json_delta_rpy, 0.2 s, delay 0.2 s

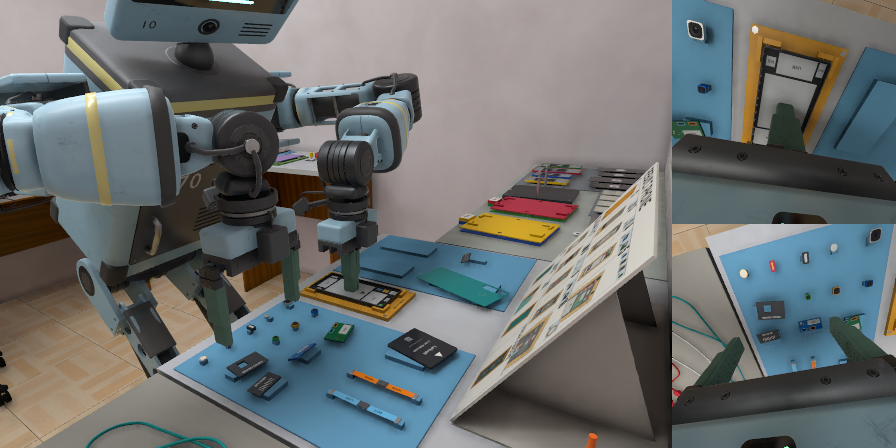R 489 -225 834, 0 0 -100, -1 100 0, 110. L 473 2 772, 0 0 -100, 0 100 0, 0. Base. Camera 855 -557 1098, -56 77 -31, 82 58 -5

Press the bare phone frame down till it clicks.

{"right": {"position": {"x": 1.1, "y": 2.4, "z": -1.3}, "rotation": {"roll": -0.2, "pitch": -1.9, "yaw": 0.0}}, "left": {"position": {"x": 0.0, "y": 0.0, "z": 2.2}}}
